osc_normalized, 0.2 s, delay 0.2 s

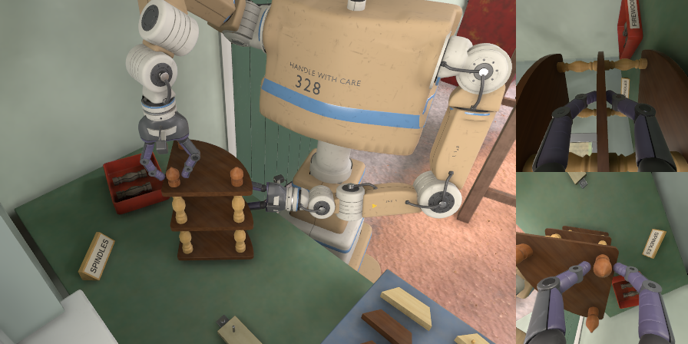R 435 -228 290, 0 0 -100, 57 -82 0, 34, tips 0 -26 146, 0 25 147. L 304 -179 137, 36 -93 1, 0 0 -100, 5, tips 0 11 145, 0 -11 145. Base. Camera 870 202 802, -67 -35 -66, -46 89 0

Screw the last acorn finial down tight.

[0.006, -0.001, 0.002, 0.000, 0.000, 0.000, 0.49, 0.000, 0.011, 0.000, 0.000, -0.018, 0.000, 0.000, 0.000, 0.000, 0.000, 0.000, 0.000, 1.00, 0.000, 0.000, 0.000, 0.000, 0.000, 0.000, 0.000, 0.000, 0.000]
